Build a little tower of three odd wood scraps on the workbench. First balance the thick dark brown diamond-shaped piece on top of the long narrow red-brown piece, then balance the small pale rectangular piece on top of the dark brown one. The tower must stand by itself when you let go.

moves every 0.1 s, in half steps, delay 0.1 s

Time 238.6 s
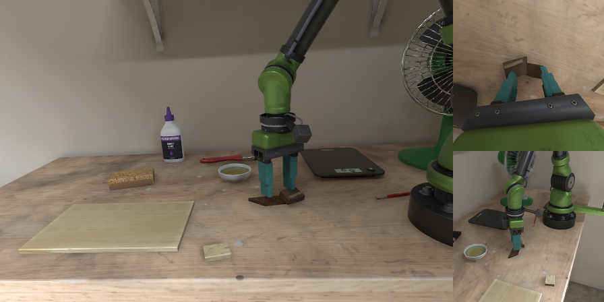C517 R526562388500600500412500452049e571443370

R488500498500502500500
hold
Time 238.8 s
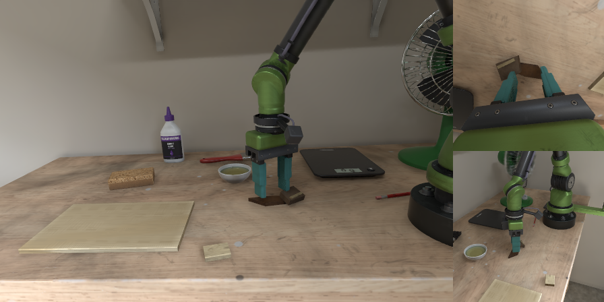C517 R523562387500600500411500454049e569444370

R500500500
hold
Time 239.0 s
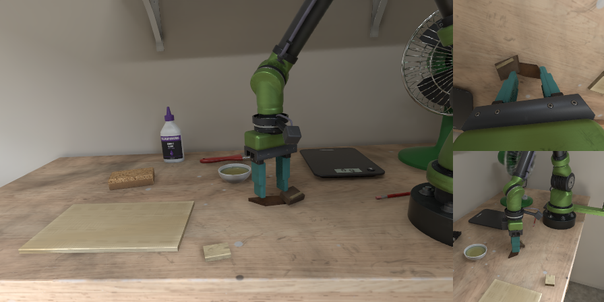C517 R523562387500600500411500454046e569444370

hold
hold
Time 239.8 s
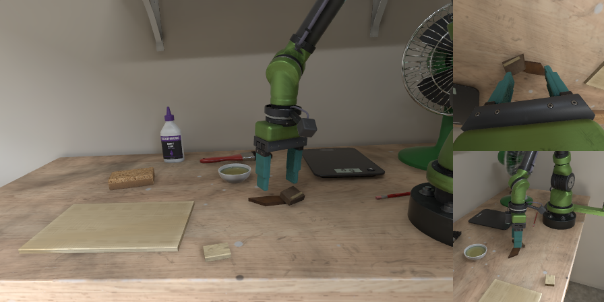C517 R529558388488599506413492451064e580439366

R540508501511496525500
R525506500506498515500
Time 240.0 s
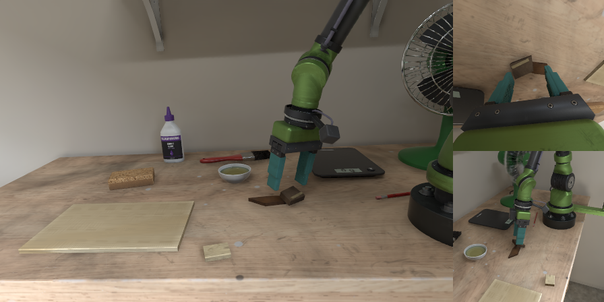C517 R533558388478597510415486450064e585438365

R513502500503498505500
hold
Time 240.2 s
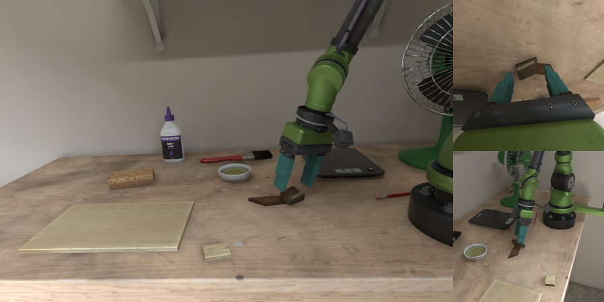C517 R534559388476596511415485449064e586437365

hold
hold
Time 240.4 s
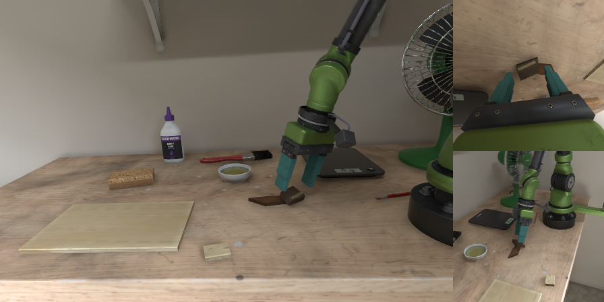C517 R535559388476596511415485449064e587437365

R497512501503500499500
R495524503504500501500
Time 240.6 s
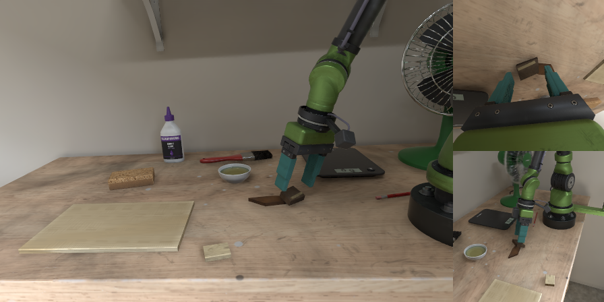C517 R535559388476596511415485449064e587437365

R494526504
R497522503502500501500
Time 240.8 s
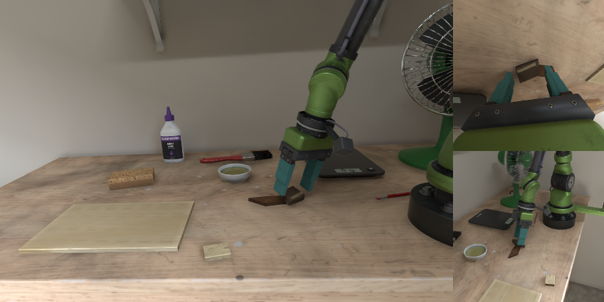C517 R534562388476596513416485448064e583438365

R497514501
R498506499
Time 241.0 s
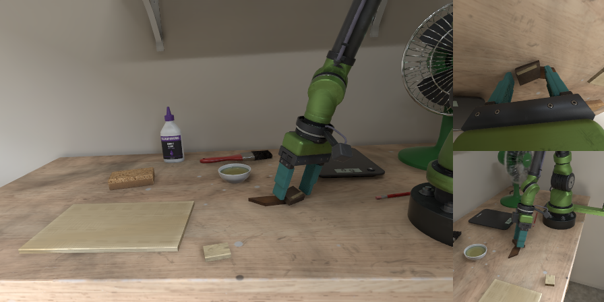C517 R534564388476596513416486448064e579439366

hold
hold
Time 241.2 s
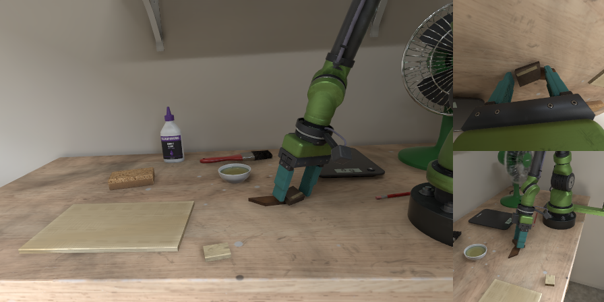C517 R533564388476596513416486448064e579439366

R500500500
hold
R500502500500500500482
hold
R500500500
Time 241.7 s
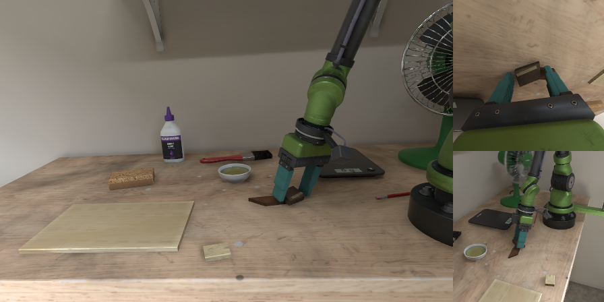C517 R533565388475596513416486448064e579440366

hold
hold
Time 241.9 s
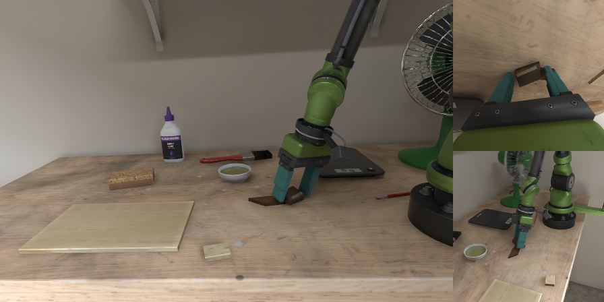C517 R533565388475596513416486448056e579440366

hold
R500498500
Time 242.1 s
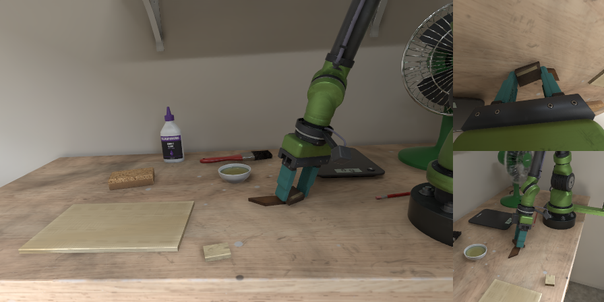C517 R533565388475596513416486448048e579440366

R494488500496504494497
R487478500490510486500
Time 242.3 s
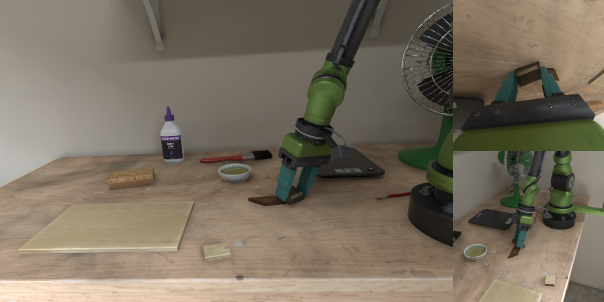C517 R533564388476596513415486449048e579439366

R475482498487516481500
R468492496485520476500
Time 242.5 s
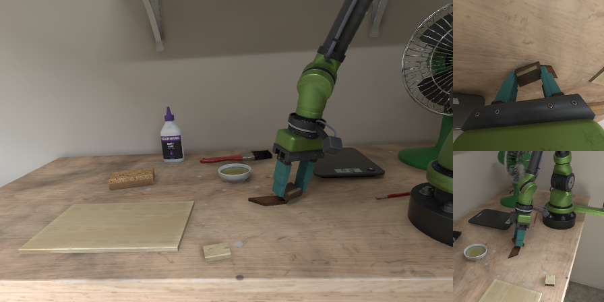C517 R531561388485598509411490455048e579440367

R464498494485520476500
R466500495485516480500
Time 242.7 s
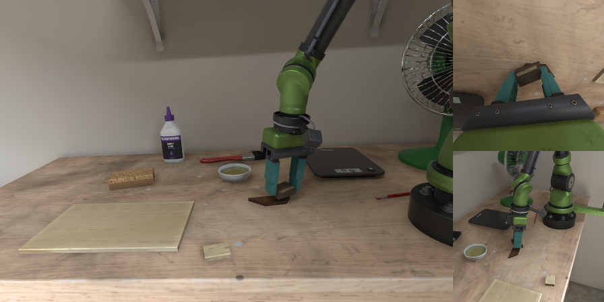C517 R528561388492600505408495461048e576440367

R476502496491510489500
R486500497
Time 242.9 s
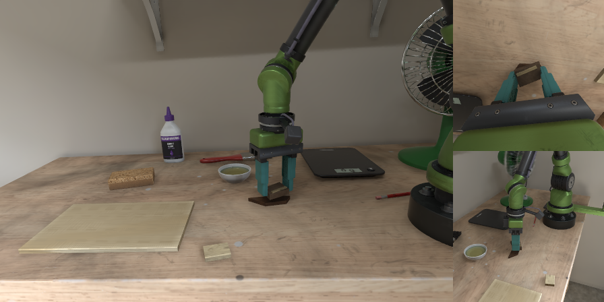C517 R524561387499600500406499466048e571443369

hold
hold
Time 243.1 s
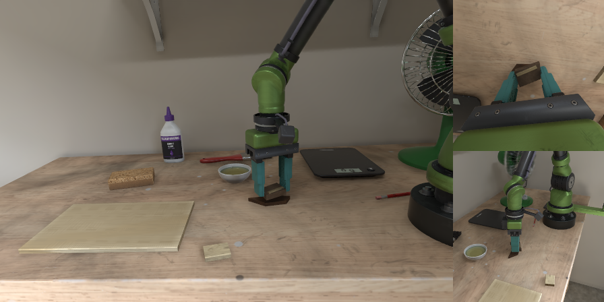C517 R523561387500600500406500467048e569443369

hold
R499510502
R499518502
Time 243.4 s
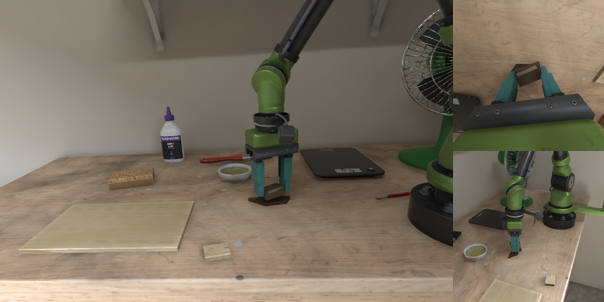C517 R523561387499600500406499467048e569443369

R500516500
R500508500
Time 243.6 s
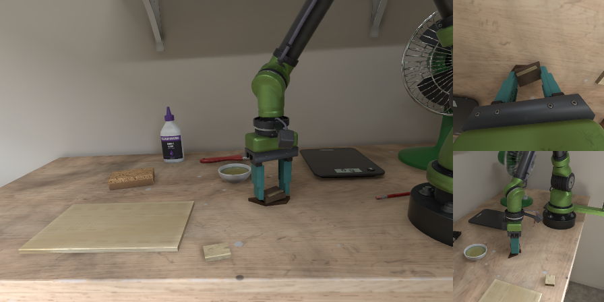C517 R523563387499600500406500467048e568444370

R500504500
hold
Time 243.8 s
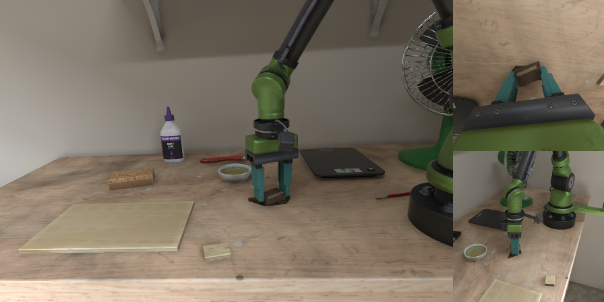C517 R523564387499600500406500467048e567445370

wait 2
R498500499500500500514
hold
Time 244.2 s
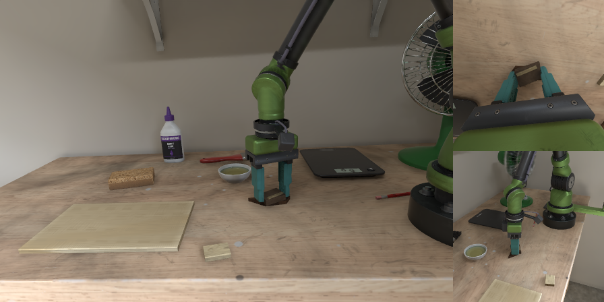C517 R523564387499600500406499467048e567445370

R500500500
hold
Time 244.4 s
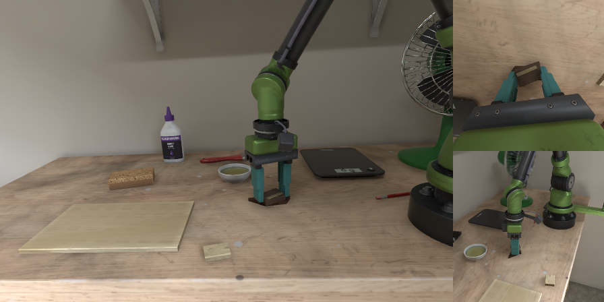C517 R523564387499600500406499467049e567445370

hold
hold
